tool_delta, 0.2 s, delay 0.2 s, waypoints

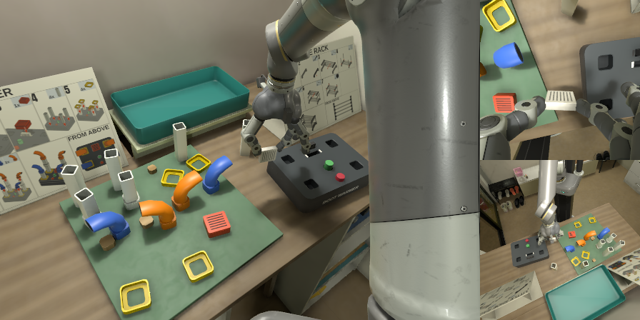R 116 521 610, 0 100 0, 95 0 32, 40, tips 0 -32 176, 30 94 176, 0 31 178, -30 94 177. Camera 706, 5 69 73, 100 -8 0

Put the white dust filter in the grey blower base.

R528598510500500494486t500508498i500500500m500488497r500500500
